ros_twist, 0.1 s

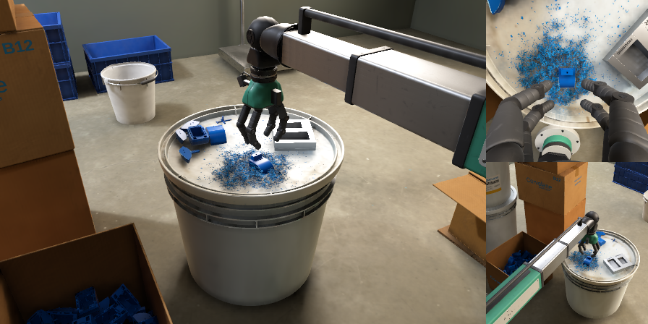R 870 117 496, 0 0 -100, 27 -96 0, 44, tips 18 -30 147, 18 30 146, -18 30 146, -18 -30 146. Camera 86 497 966, 78 -33 -53, -39 -92 -1

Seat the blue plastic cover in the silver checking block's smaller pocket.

twist: {linear: {x: 0.000, y: 0.000, z: -0.079}, angular: {x: 0.00, y: 0.00, z: 0.00}}
gripper: {position: 0.044}
thumb: {thumb_x: 0.000, thumb_y: 0.000, thumb_z: 0.000}
index: {index_x: 0.000, index_y: 0.000, index_z: 0.000}
middle: {middle_x: 0.000, middle_y: 0.000, middle_z: 0.000}
ring: {ring_x: 0.000, ring_y: 0.000, ring_z: 0.000}
